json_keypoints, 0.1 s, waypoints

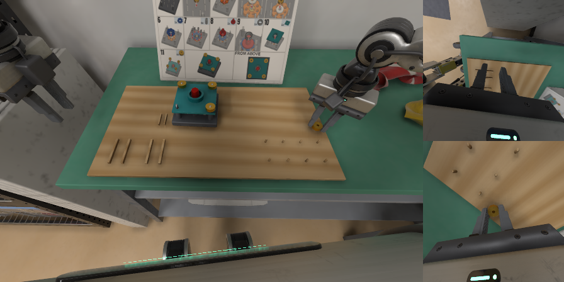R 374 -321 32, 0 0 -100, 65 76 0, 23. L 398 276 127, 0 0 -100, 97 -25 0, 28. Base. Head -6 56. Camera 111 -8 390, 56 -6 -83, -11 -99 0
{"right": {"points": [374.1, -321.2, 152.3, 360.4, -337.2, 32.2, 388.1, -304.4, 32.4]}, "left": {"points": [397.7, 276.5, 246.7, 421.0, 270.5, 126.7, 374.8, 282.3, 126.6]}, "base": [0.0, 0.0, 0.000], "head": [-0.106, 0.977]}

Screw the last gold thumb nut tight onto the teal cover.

{"right": {"points": [377.3, -292.7, 178.7, 373.5, -301.3, 58.6, 381.5, -283.0, 58.7]}, "left": {"points": [397.6, 276.4, 246.8, 420.6, 270.5, 126.8, 375.0, 282.2, 126.7]}, "base": [-0.2, 0.0, 0.000], "head": [-0.115, 0.971]}
